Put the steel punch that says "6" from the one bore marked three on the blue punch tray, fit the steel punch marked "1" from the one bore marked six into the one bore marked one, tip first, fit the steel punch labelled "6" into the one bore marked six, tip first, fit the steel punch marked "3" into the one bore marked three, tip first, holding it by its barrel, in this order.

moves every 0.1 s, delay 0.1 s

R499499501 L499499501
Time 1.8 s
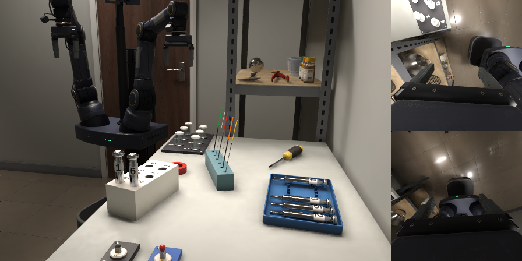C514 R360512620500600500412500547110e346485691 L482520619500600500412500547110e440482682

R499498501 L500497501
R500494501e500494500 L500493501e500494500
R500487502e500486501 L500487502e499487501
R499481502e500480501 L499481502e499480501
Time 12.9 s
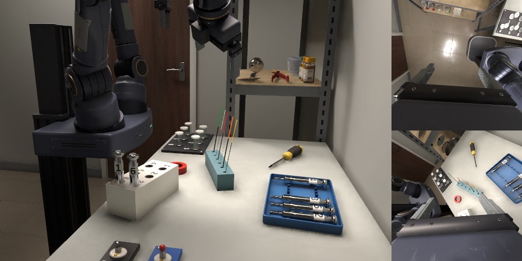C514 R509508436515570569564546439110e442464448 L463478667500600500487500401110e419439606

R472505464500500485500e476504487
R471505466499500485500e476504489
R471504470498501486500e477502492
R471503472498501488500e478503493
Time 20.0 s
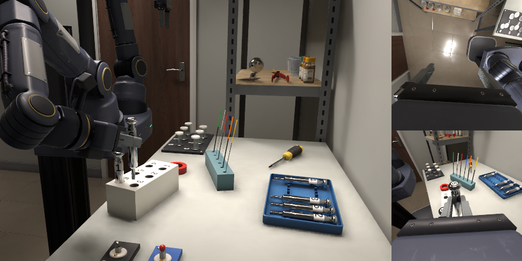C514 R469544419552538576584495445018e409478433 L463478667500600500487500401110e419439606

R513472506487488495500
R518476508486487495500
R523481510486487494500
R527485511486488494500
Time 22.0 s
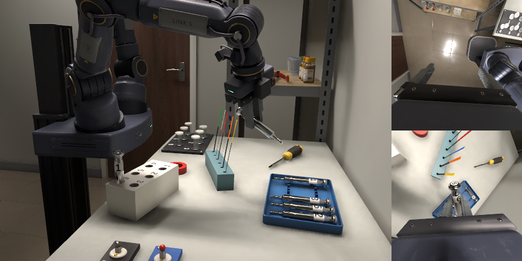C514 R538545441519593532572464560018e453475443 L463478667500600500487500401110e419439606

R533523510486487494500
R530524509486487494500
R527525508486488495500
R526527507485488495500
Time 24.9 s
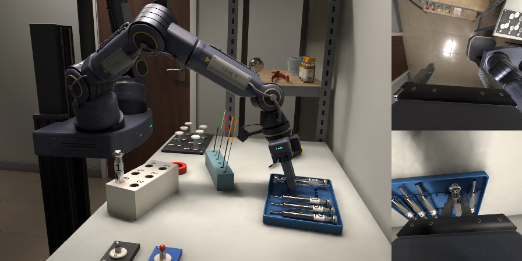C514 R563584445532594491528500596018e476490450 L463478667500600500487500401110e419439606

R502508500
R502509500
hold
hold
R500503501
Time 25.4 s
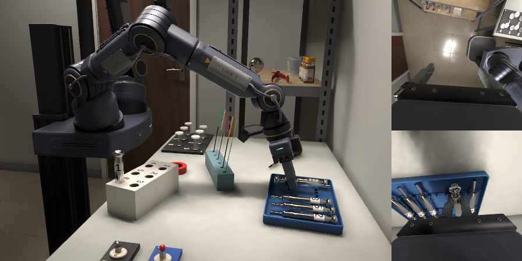C514 R563584445532594490528500596018e476491450 L463478668500600500487500401110e419439606

R498498502
R500496502
R502496501
R502497500
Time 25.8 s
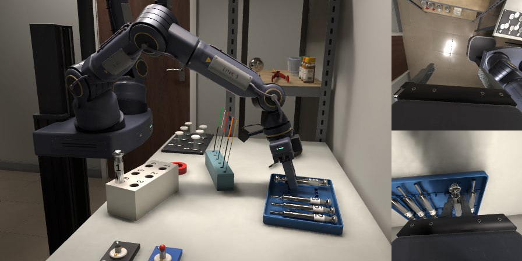C514 R563584446532594490528500596018e476490450 L463478667500600500487500401110e419439606

hold
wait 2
R500498500
R501498499
R501499499
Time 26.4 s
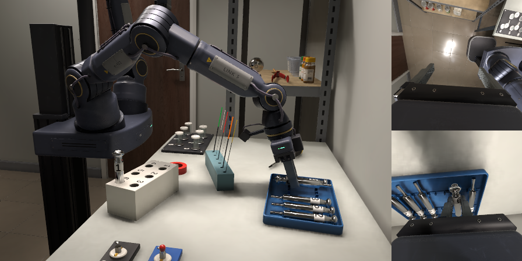C514 R564584446532594490528500596018e476491450 L463478667500600500487500401110e419439606

R501500499
R500502499
R499503500
R499504500
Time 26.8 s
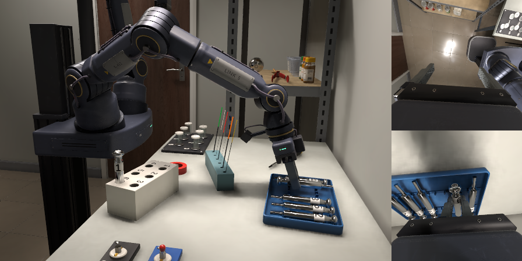C514 R564585445532594490528500596018e477492450 L463478667500600500487500401110e419439606

R499504501
R499503501
hold
hold
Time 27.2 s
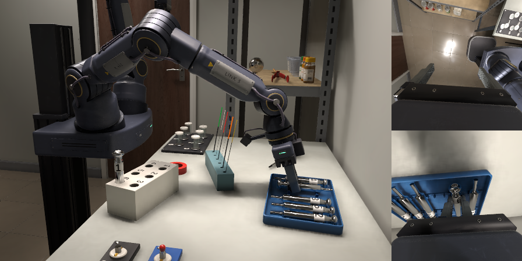C514 R564587445532594490528500596018e477493450 L463478667500600500487500401110e419439606

R498498501
R498499502501500501510
R498499502501500501505
R499499502500500500500
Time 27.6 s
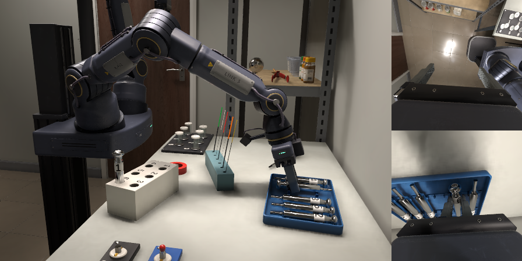C514 R564587445532594491528500596018e477493450 L463478667500600500487500401110e419439606

hold
hold
hold
hold
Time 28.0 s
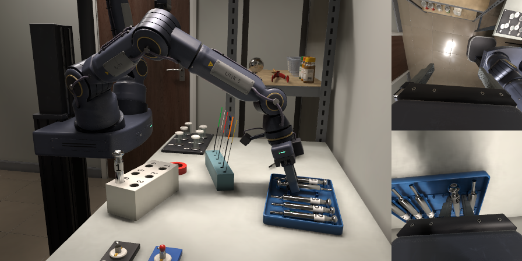C514 R564587446532594491528500596023e477492450 L463478667500600500487500401110e419439606

hold
R499491500
R498481500501501500510
R494473499504504502500
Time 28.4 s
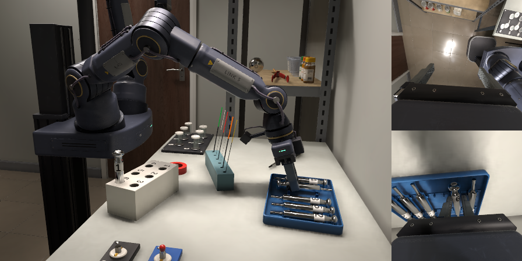C514 R564583446532594491528500596023e476490450 L463478667500600500487500401110e419439606

R489471497507509505500
R480473493509512506500
R471476490511513507500
R462479486511514508500
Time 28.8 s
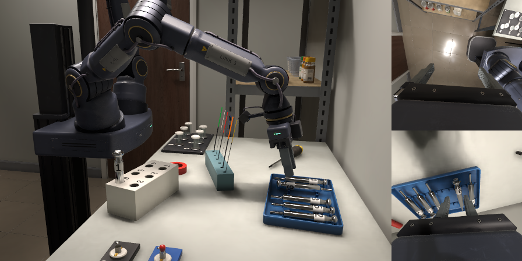C514 R556572443523597499543491590033e470485448 L463478667500600500487500401110e419439606

R458481485512514508500
R456484484512514507500
R453485483511514507500
R451486482511515508500
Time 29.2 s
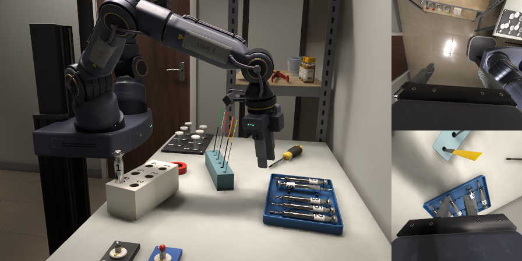C514 R538565436514598511562482576033e458479443 L463478667500600500487500401110e419439606

R450487482512515508500
R450489482512514508500
R449489481511514508500
R448490482511514507500
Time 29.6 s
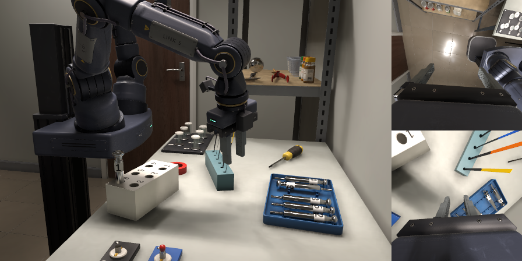C514 R517560429507596525579479558033e445474440 L463478667500600500487500401110e419439606

R448491482512514507500
R449492482512513507500
R450493483511513508500
R449493483511514508500
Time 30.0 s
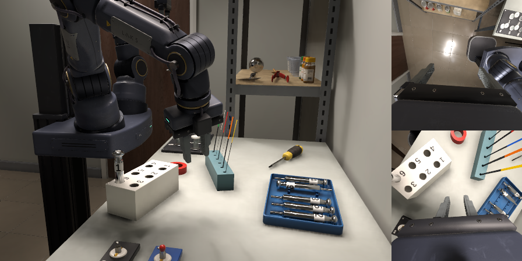C514 R495557421504591541591480536033e434471438 L463478667500600500487500401110e419439606

R451494484511514508500
R452495485511514508500
R454497486511514507500
R456498488511514507500
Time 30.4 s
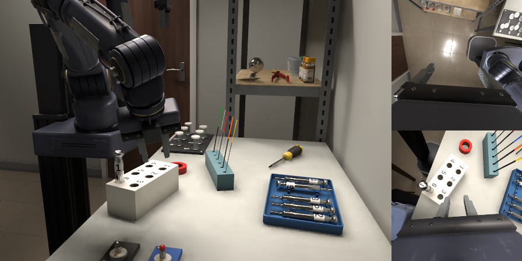C514 R475555414505584554598486513033e426472437 L463478667500600500487500401110e419439606

R458499490512514507500
R464501493512514507500
R469504497511513507500
R480505501508510506500
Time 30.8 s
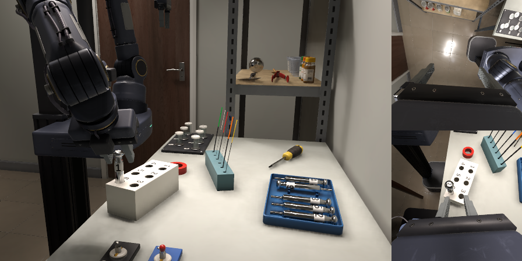C514 R459555411510574566599495491033e420476434 L463478667500600500487500401110e419439606

R491504504506507505500
R497502504503504503500
R499501503501502501500
hold
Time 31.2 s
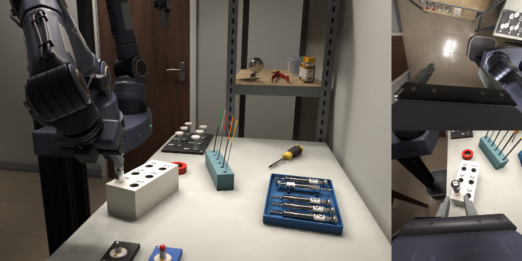C514 R457557412511571570599500483033e419477433 L463478667500600500487500401110e419439606

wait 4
R500499501
hold
hold
R501506507501500500500
R503512514
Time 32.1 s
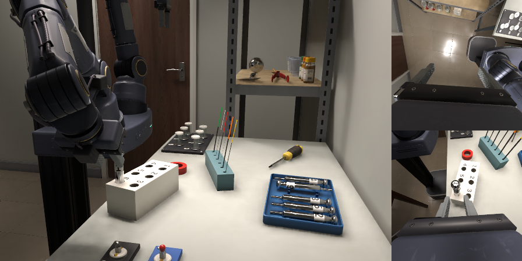C514 R457558413511571570599500483033e419477433 L463478667500600500487500401110e419439606

R503516518
R502516518
R502515517
R502513514
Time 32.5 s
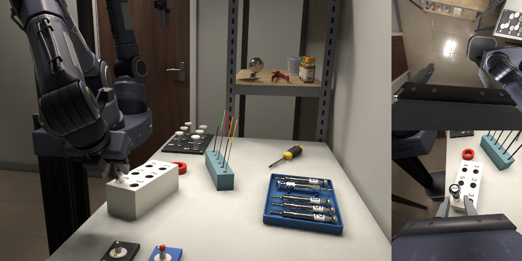C514 R458565420511570570599500483033e419477433 L463478667500600500487500401110e419439606

R501508509
R500503505
hold
hold
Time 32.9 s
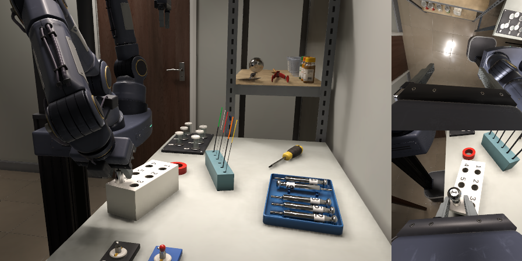C514 R459567423511570570599500483033e419477433 L463478667500600500487500401110e419439606

hold
R500500501500499500467
hold
hold
R499499500
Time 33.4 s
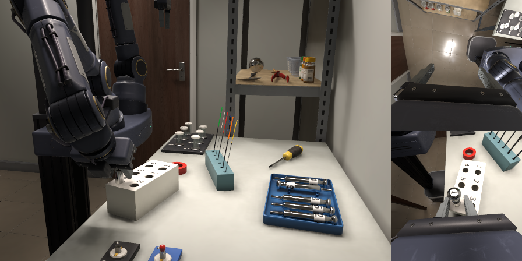C514 R459568423511570570599501484026e419477433 L463478667500600500487500401110e419439606

hold
hold
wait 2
R500491501
R500482501
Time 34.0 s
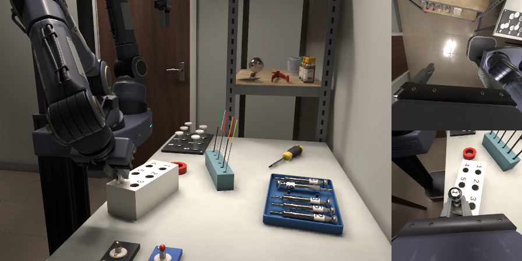C514 R459567423511570570599501484018e419476433 L463478667500600500487500401110e419439606

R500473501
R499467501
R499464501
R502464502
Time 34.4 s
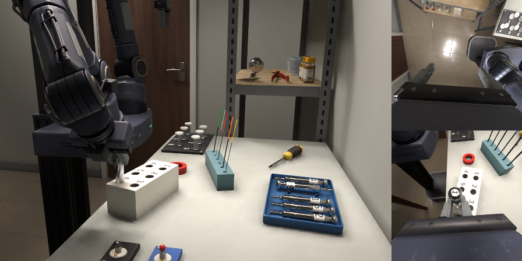C514 R459556423511571570599501484018e419470438 L463478667500600500487500401110e419439606

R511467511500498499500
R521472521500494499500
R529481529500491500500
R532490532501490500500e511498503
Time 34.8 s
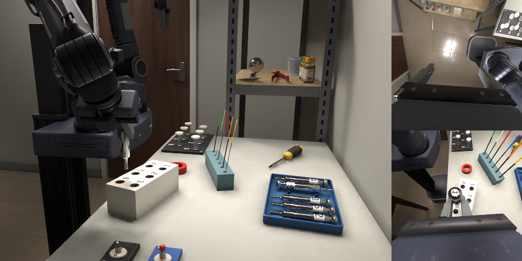C514 R465543429507571570599500490018e421464443 L463478667500600500487500401110e419439606

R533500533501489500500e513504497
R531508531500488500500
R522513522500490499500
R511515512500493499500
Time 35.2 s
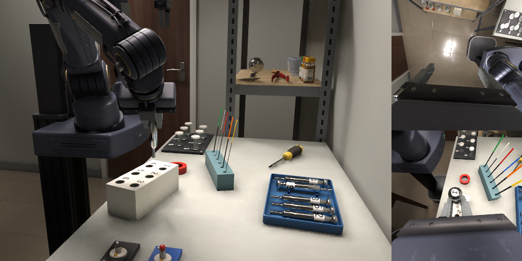C514 R478545442495570571600500507018e427467441 L463478667500600500487500401110e419439606

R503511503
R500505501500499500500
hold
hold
